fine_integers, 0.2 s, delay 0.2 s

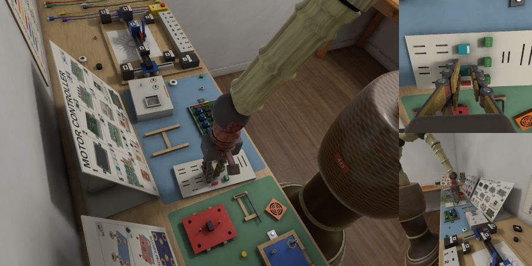R 578 -77 38, 0 0 -100, -100 -5 0, 18. Base. Camera 788 252 755, -24 -54 -81, -96 28 10
57787,-7733,3774,-22723,21669,-62,1819,0,0,0

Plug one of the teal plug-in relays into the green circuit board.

57883,-7756,4494,-22723,21670,-61,995,0,0,0
